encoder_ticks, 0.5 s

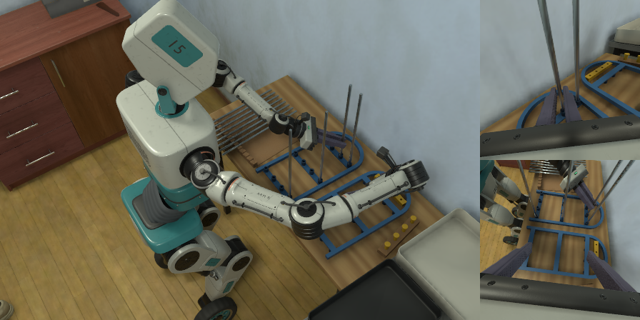R joints 109 68 -107 61 129 -97 -92, 476 -444 958, 2 54 -84, 100 -4 -1, 128. L joints 73 2 -103 75 5 -39 87, 621 -174 815, 74 -52 -42, -58 -82 0, 15. Torso joints 287. Base. Camera -246 -1008 2189, 29 56 -78, 84 -54 -8
3292,2822,831,2738,3513,943,998,128,2884,2073,871,2902,2110,1599,3040,15,287,0,0,2048

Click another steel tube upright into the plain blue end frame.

3291,2822,831,2738,3513,944,997,128,2899,2130,871,3023,2166,1528,3023,15,287,0,0,2048
